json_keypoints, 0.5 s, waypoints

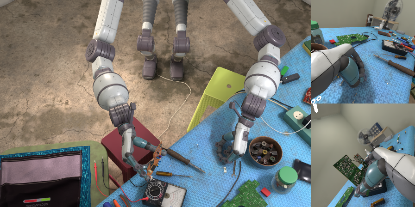R 1160 3 141, 47 86 -19, 88 -45 15, 72, tips 20 -7 154, 22 120 155, 7 51 138. L 1037 265 0, 18 -64 -75, -96 -27 1, 0, tips 25 -46 133, 28 -67 135, 9 -54 91. Camera 1746 44 1397, -56 -3 -83, -6 100 0
{"right": {"points": [1103.2, -100.2, 163.0, 1119.7, 23.7, 133.8, 1200.3, -17.6, 147.6], "thumb": [19.6, -6.5, 153.7], "index": [22.1, 119.9, 155.1], "middle": [6.8, 51.1, 137.8]}, "left": {"points": [1015.4, 342.4, 89.3, 1026.9, 262.6, -0.2, 1046.1, 268.1, -0.3], "thumb": [24.8, -46.5, 132.6], "index": [27.6, -66.8, 135.1], "middle": [8.7, -54.3, 90.5]}}

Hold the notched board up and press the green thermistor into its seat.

{"right": {"points": [1103.3, -100.3, 163.2, 1126.4, 20.3, 135.1, 1193.6, -14.1, 146.6], "thumb": [21.6, 25.3, 157.2], "index": [23.0, 86.0, 156.6], "middle": [6.9, 51.9, 138.3]}, "left": {"points": [1018.0, 331.9, 106.0, 1026.7, 263.1, 7.5, 1045.9, 268.6, 7.4], "thumb": [24.5, -48.6, 131.5], "index": [27.6, -65.7, 134.4], "middle": [8.7, -54.3, 85.4]}}
